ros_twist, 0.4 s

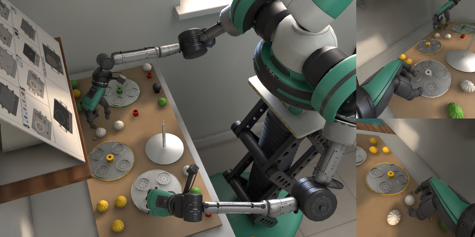R 567 -313 70, -7 19 -98, 93 37 1, 29, tips 15 17 124, 15 77 125, 6 43 74, -10 40 66, -21 39 60. L 499 77 76, -25 -34 -91, -79 61 -1, 21, tips 15 -22 124, 15 -72 125, 6 -43 75, -10 -41 66, -21 -39 59. Base. Camera 718 609 1152, -29 -57 -77, -89 45 0

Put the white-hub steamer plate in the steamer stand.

right_twist: {linear: {x: -0.160, y: -0.127, z: -0.003}, angular: {x: -0.11, y: 0.02, z: -0.55}}
right_gripper: {position: 0.027}
right_thumb: {thumb_x: 0.000, thumb_y: 0.000, thumb_z: 0.000}
right_index: {index_x: 0.000, index_y: 0.000, index_z: 0.000}
right_middle: {middle_x: 0.000, middle_y: 0.000, middle_z: 0.000}
right_ring: {ring_x: 0.000, ring_y: 0.000, ring_z: 0.000}
right_little: {little_x: 0.000, little_y: 0.000, little_z: 0.000}
left_twist: {linear: {x: -0.020, y: -0.105, z: -0.009}, angular: {x: 0.00, y: 0.00, z: 0.02}}
left_gripper: {position: 0.019}
left_thumb: {thumb_x: 0.000, thumb_y: -0.002, thumb_z: 0.000}
left_index: {index_x: 0.001, index_y: 0.003, index_z: 0.000}
left_middle: {middle_x: 0.000, middle_y: 0.000, middle_z: 0.002}
left_ring: {ring_x: 0.000, ring_y: 0.003, ring_z: 0.000}
left_little: {little_x: -0.001, little_y: 0.000, little_z: 0.002}
cmd_vel: {linear: {x: 0.000, y: 0.000}, angular: {z: 0.000}}
